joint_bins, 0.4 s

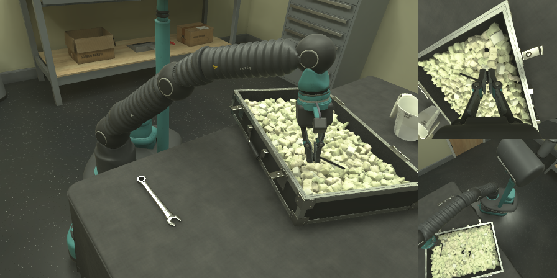R joints -64 39 31 0 95 -117, 372 627 111, 12 23 -97, 2 -97 -23, 4. Torso joints 147. Camera 977 428 540, -82 -6 -57, -13 99 8

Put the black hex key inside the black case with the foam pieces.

128 126 162 129 111 119 0 128
